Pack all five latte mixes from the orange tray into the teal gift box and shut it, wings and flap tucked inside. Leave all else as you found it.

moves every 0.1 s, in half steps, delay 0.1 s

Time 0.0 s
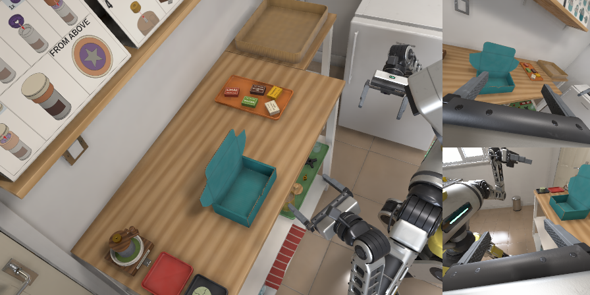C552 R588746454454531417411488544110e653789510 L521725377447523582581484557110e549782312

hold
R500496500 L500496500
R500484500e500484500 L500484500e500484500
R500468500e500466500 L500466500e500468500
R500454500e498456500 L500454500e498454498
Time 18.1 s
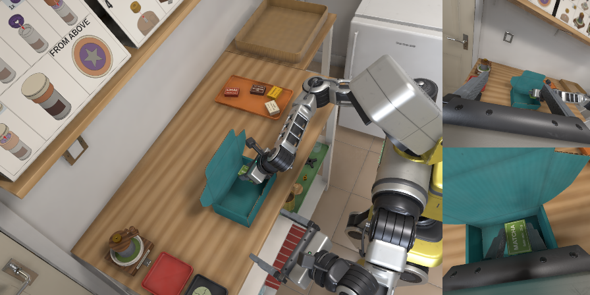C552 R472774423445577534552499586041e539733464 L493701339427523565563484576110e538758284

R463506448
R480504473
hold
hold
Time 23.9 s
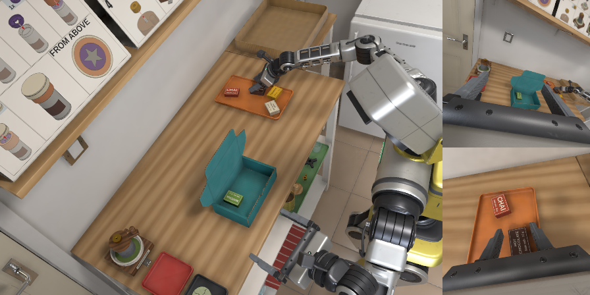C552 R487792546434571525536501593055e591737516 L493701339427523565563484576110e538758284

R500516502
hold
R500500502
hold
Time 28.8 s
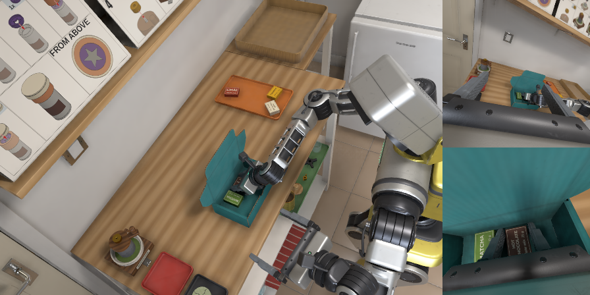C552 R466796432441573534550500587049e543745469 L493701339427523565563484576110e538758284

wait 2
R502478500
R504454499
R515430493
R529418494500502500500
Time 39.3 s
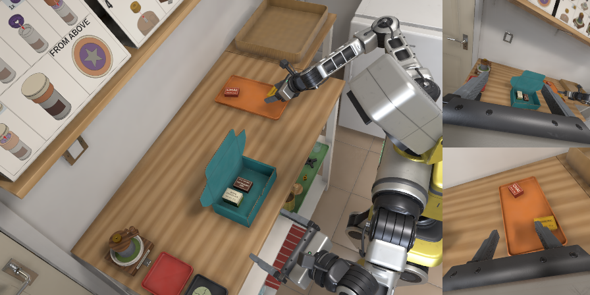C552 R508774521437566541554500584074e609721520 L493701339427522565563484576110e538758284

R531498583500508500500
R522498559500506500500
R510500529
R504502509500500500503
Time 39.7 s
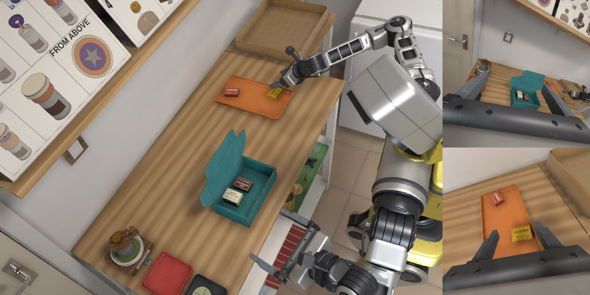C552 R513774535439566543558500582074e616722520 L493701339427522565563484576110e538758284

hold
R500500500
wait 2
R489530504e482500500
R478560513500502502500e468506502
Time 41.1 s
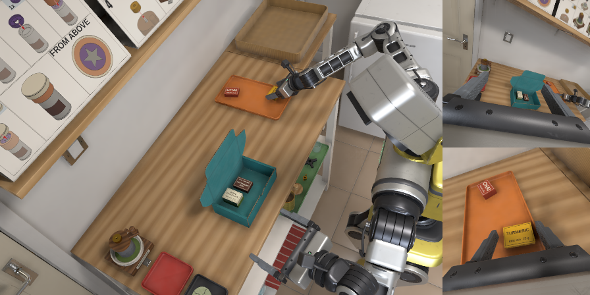C552 R508793538439566544558500581077e607726520 L493701339427523565563484576110e538758284

hold
hold
hold
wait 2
R504478499
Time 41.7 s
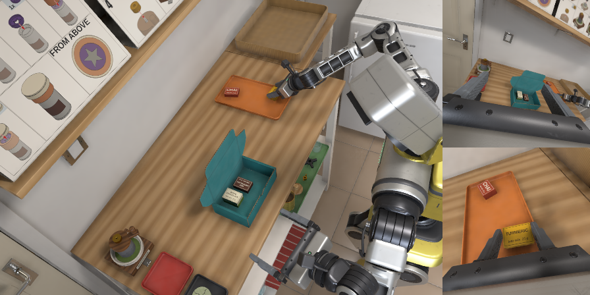C552 R508792538439566544558500581059e607726520 L493701339427523565563484576110e538758284

R505456493
R501438473500498500500
R496436448500494500500
R485454424500492500500e487482498
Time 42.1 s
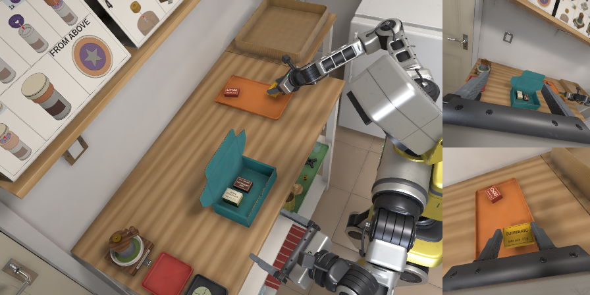C552 R508781532438565543556500583059e610723520 L493701339427522565563484576110e538758284

R477480407500490498500
R472492400500490498500
R471496398500490500500
R471496398500488500500e439496490
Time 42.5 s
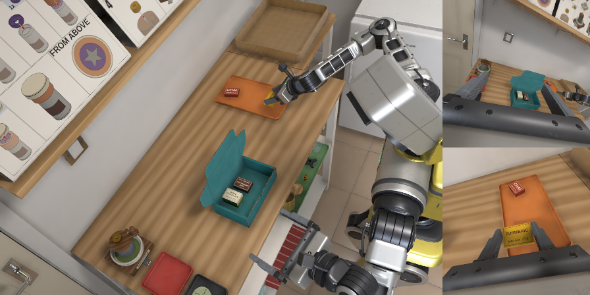C552 R502778510435566538550500586059e601722520 L493701339427523565563484576110e538758284

R472494400500488500500e438492488
R472494400500490500500e434494485
R473496397498490500500e431496479
R471496398498488500500
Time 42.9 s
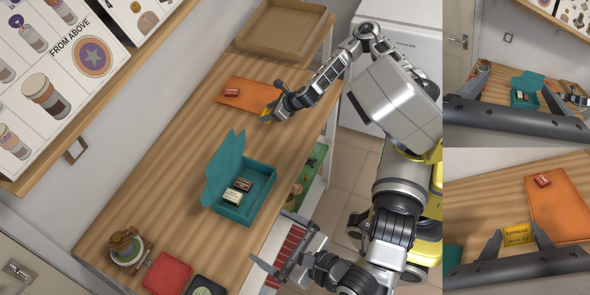C552 R496776488432566532543500590059e586720516 L493701339427522565563484576110e538758284

R470496400500488500500
R468494400500490500500e425500462
R468494400500494500500e421498453
R466492403500500500500e417498441
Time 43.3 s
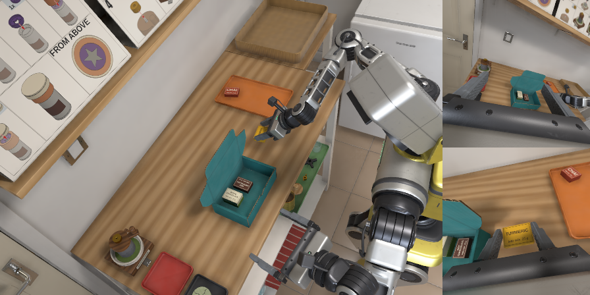C552 R489775466430566527537500593059e569721507 L493701339427523565563484576110e538758284

R467492405500508500500e414502428
R465492405500510500500e416506417
R463492406500510500500e425506413
R461490408500512502500e432506406
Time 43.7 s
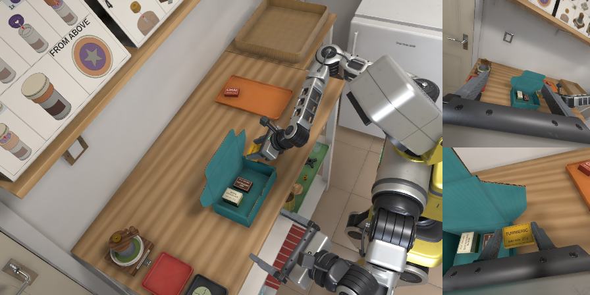C552 R481773445432566532543500590059e551721490 L493701339427523565563484576110e538758284

R464494411500512502500e441508402
R469494427500510500500
R478496449500506500500
R489496474
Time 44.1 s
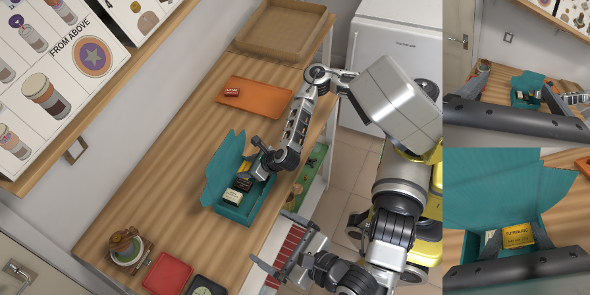C552 R474772429435566538550499587059e541723473 L493701339427523565563484576110e538758284

hold
hold
hold
R484526511
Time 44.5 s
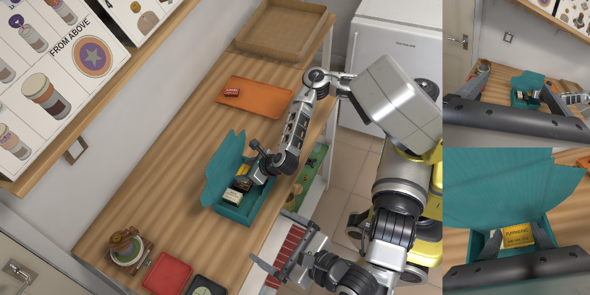C552 R473773429434566537549500587059e541723472 L493701339427522565563484576110e538758284

R469554520
R473568518
R486566509498500500500
R495548503
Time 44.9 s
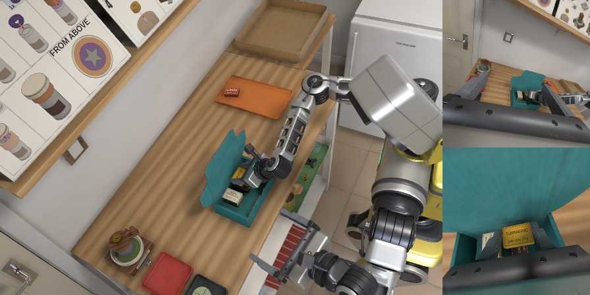C552 R468787432435566537550500587059e541730471 L493701339427523565563484576110e538758284

R498524500500500500510
R500508500500500500508
hold
hold
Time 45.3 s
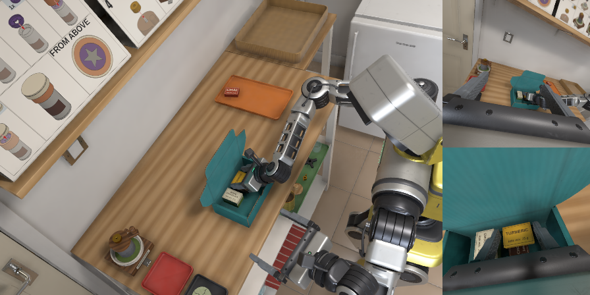C552 R468788432435566537550500587067e541732470 L493701339427523565563484576110e538758284

hold
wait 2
R502478500
R506454499
R522432496
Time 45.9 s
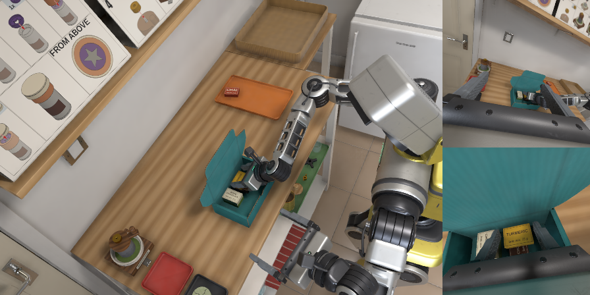C552 R469782432435566537550500587067e541730471 L493701339427523565563484576110e538758284

R539426502502498500500e507452527
R548446535502492502500e527460562
R547474570500486502500e547472591
R545494591500486502500
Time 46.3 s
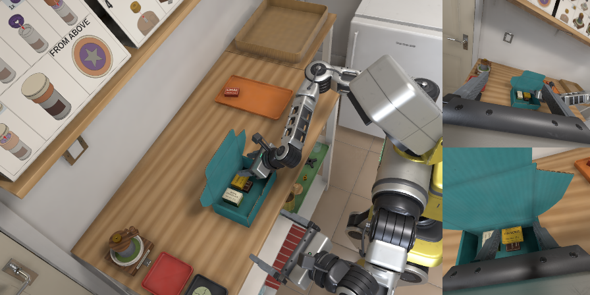C552 R478772439432565534545500590067e547721484 L493701339427522565563484576110e538758284

R542500596500486502500
R533500595500486502500
R524502599500486502500e585492579
R514502601502488502500e588492570
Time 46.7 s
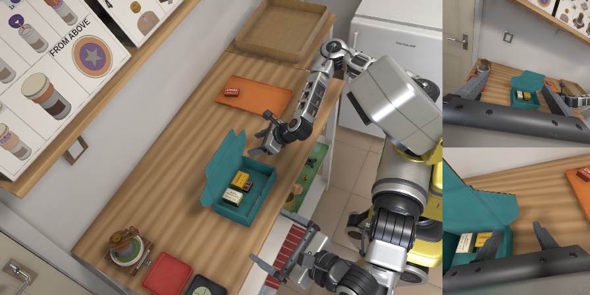C552 R486772463427563526534500594067e564720504 L493701339427522565563484576110e538758284

R506502601502490502500e585498558
R498506602500492502500e576500544
R492506604500494502497e568498533
R486504603500494502500
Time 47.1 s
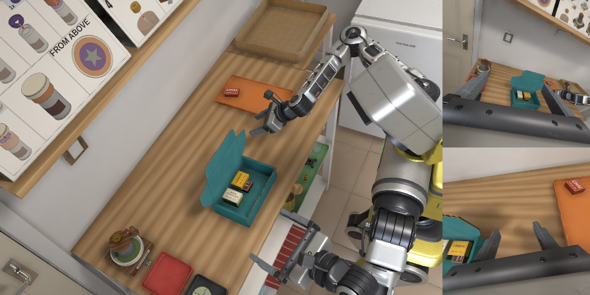C552 R486773482425562522528500596066e581719514 L493701339427523565563484576110e538758284

R482504602500494502497
R477504600500496502500
R473506599500496502500e515496505
R471506600500494502500e504490501
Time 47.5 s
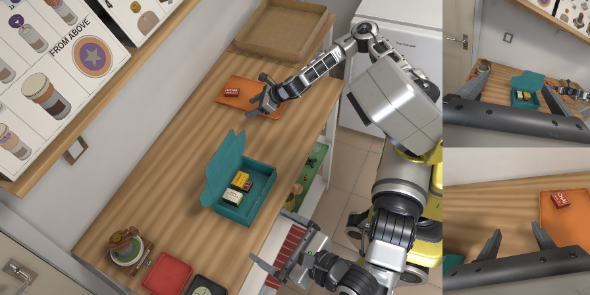C552 R481774504423561519524500597063e588720517 L493701339427522565563484576110e538758284

R471506598500494502497e498490498
R473506597500496502500e485492495
R472504595502496502500
R475502591502496502500e474502491
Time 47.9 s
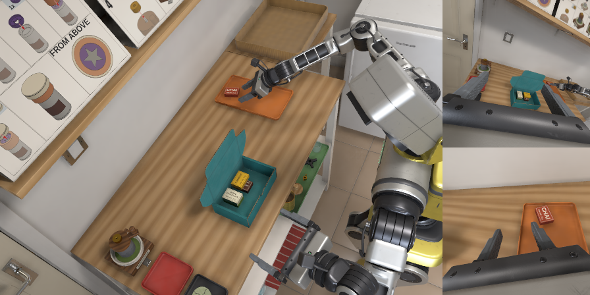C552 R475775526422560516521500598060e586717516 L493701339427522565563484576110e538758284

R476502582503496504500e476524493
R478504572e481546496
R482504561500498502500e478546492
R490504543500498500500e484536493
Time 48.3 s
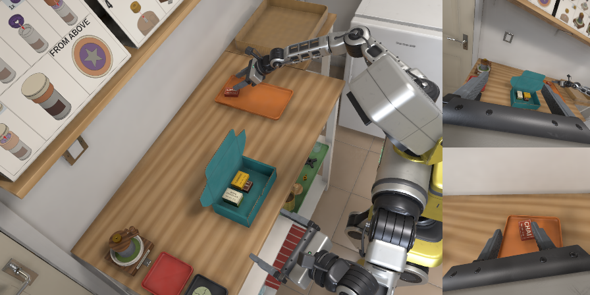C552 R470776543420559515519500598060e581725514 L493701339427522565563484576110e538758284

R496502519e489514496
Re498502498
hold
hold
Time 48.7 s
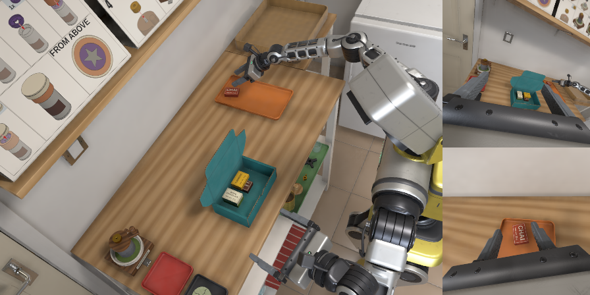C552 R470776545420559515518500598060e580727514 L493701339427522565563484576110e538758284

hold
R488528502
R478558504
R476576503500498500500
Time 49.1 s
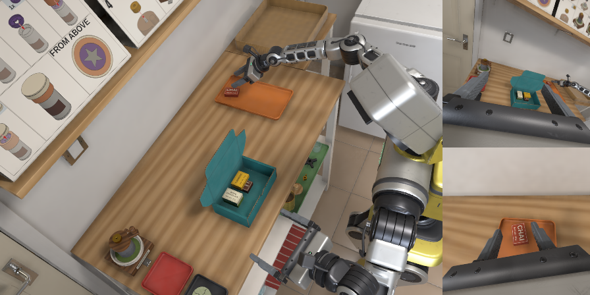C552 R467784545420559514518500598060e576732511 L493701339427523565563484576110e538758284

R480568504
R491554504
R496536501
R498518500
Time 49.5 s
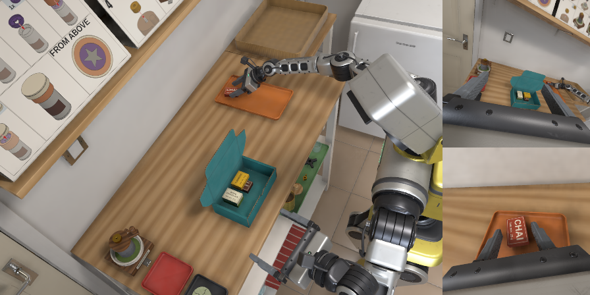C552 R465794546420559514517500599060e570742505 L493701339427523565563484576110e538758284

hold
hold
R500500500500500500476
hold
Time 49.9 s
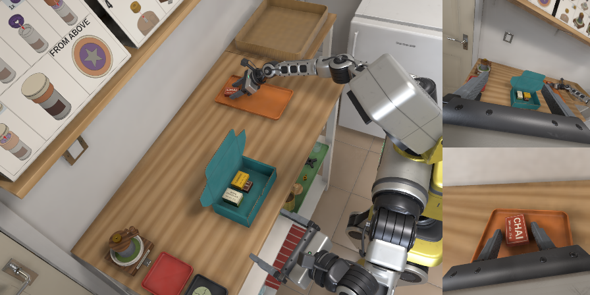C552 R465795546420559514517500598058e569742505 L493701339427523565563484576110e538758284

hold
hold
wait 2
R504476499 L490518510496504499492
R507452496 L478536523491510498476
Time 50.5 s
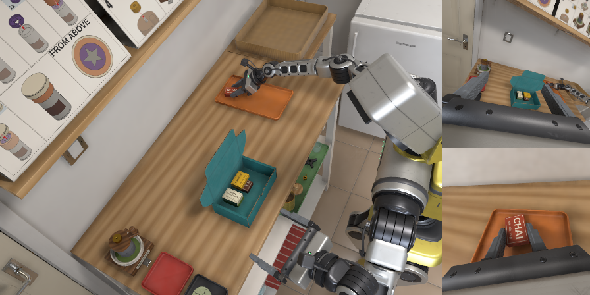C552 R465791545420558514517500598041e570741506 L492704340429524566565485575090e539759285

R514436479500504498500 L470552533489516496500
R522436457500506498500 L463564538487518496485
R527456450500506498500 L464562536487518496500
R526482448498506498500e523436512 L471550530487514496500
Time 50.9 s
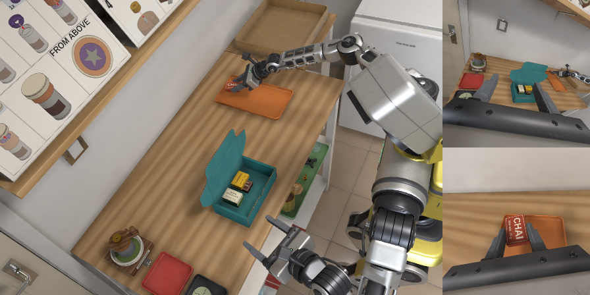C552 R469781538421559517521499598041e578723513 L485715347438532571573490568071e541763286

R522494447498506498500e522470510 L477542527489512498500
R522494447498506498500 L477542525491512498484
R525490432498508500500 L470554533487516496500
R534492414500510500500 L460570543485520495484
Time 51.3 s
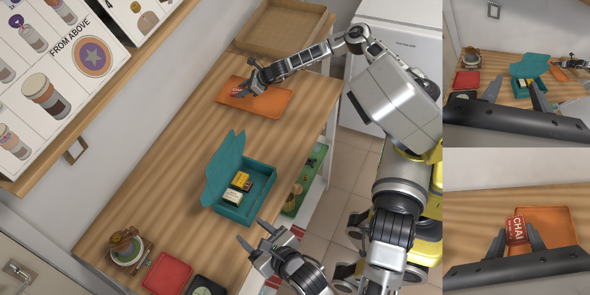C552 R474780525423560520525500597041e584721515 L479726354446539575579494561055e541763286

R536488403500512500500 L454578546483522495500
R537486401500512500500 L452580546483522495484
R537488401500512498500e496500499 L455578548483524495500e469450486
R537490401498512498500e482496493 L455578548481524496486e459444490
